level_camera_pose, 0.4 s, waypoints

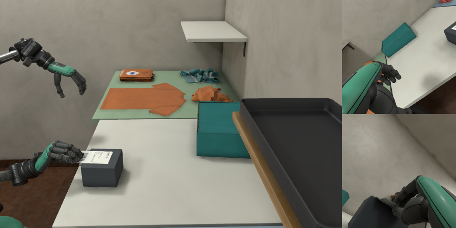R -301 539 905, 98 18 -5, 17 -98 -2, 0, tips 15 40 124, 20 51 124, 4 51 125, -13 50 122, -27 49 109. L -402 433 1217, 19 98 0, -98 19 3, 66, tips 15 -6 124, 21 -87 126, 4 -87 125, -12 -88 122, -28 -88 110. Base. Camera 1418, 0 40 92, 100 0 0
R425635476598518495517402498000t500500500i500500500m500500500r500500500l500500500 L400608554519598500402519503066t500500500i500500500m500500500r500500500l500500500 B500500500

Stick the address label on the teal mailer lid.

R425635476598518496517402498000t502519491i499490496m501496498r501496498 Lr500499500l499499500
